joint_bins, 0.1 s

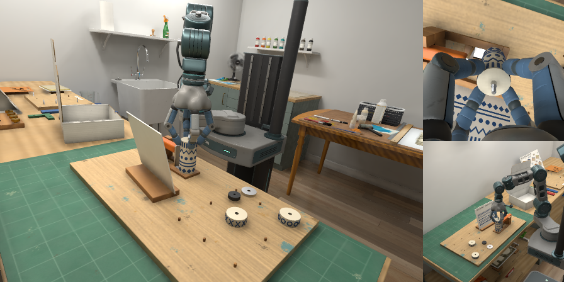R joints 36 -81 5 109 0 66 -13, 429 141 127, 0 0 -100, 52 85 0, 41, tips 0 -30 157, 30 0 157, 0 31 157, -30 0 157. Torso joints 557. Base. Camera 889 626 374, -71 -61 -34, -68 73 10

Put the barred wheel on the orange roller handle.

128 128 128 128 128 129 128 42 128 119 134 141 128 137 128 142 138 116 128 137 128 128 128 128
